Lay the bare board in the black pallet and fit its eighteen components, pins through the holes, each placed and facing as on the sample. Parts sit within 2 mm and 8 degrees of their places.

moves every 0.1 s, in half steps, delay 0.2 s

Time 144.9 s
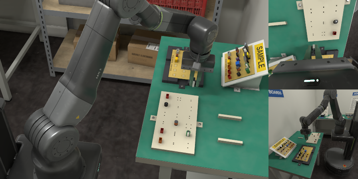C544 R556731491500600500402500518011e490619451

R512498607
R512500601
R511504589
R506516558
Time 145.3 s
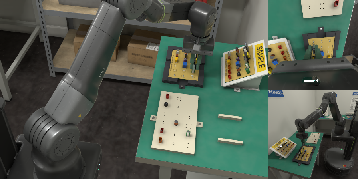C544 R559731511500600500402500518011e493628464

R502528528
R501520508
R498508500
hold
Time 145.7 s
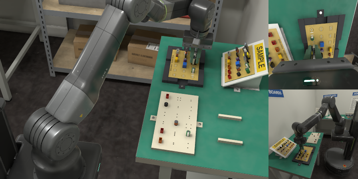C544 R561735525500600500402500518011e495637472

hold
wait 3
R500508498
R500518500
R498520500
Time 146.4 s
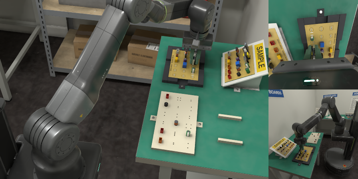C544 R561736525500600500402500518011e495637473

R498514498
R498510498
R498506498
R498508498
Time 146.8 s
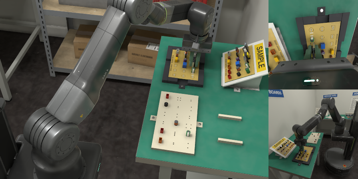C544 R561740525500600500402500518011e496639474

R498510498
hold
hold
R498502498
R498494498
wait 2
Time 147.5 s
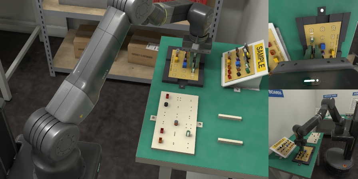C544 R561740525500600500402500518011e496639474

hold
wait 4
R498502500
R498504500
R498506498
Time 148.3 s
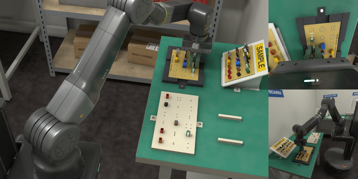C544 R561740525500600500402500518011e496639474

R500506498
R500510498
hold
hold
R498498498
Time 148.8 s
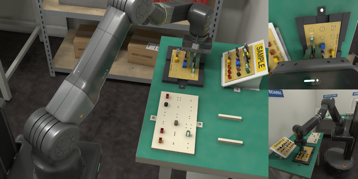C544 R561740525500600500402500518011e496639474

R498486498
R498474498
R500470498
R500482498
R498492498
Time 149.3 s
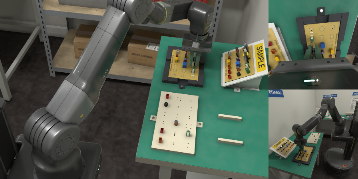C544 R561739526500600500402500518011e496638473

hold
hold
hold
hold
hold
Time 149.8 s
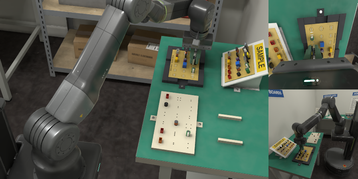C544 R561736525500600500402500518011e495637473

R498504496
R498508496
R500514496
R500516498
R498516498
R498512498
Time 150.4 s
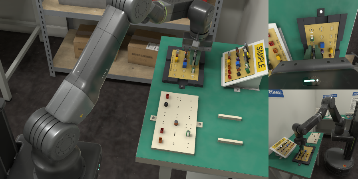C544 R561738525500600500402500518011e496638473

R498508498
R498506498
hold
hold
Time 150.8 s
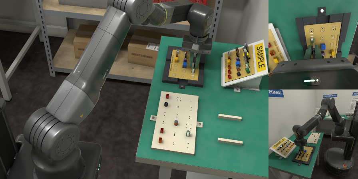C544 R561741525500600500402500518011e496639474

hold
R498498498500498498510
R498498498500498498505
R498498500500500500500
hold
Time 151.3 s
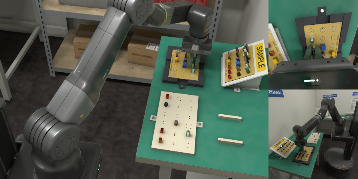C544 R561741525500600500402500518011e496639474

hold
hold
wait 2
R498468498
R495442490
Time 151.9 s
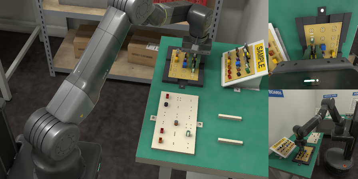C544 R561741525500600500402500517016e496639474

R483446457
R468470420
R458484399
R456492395500500500503
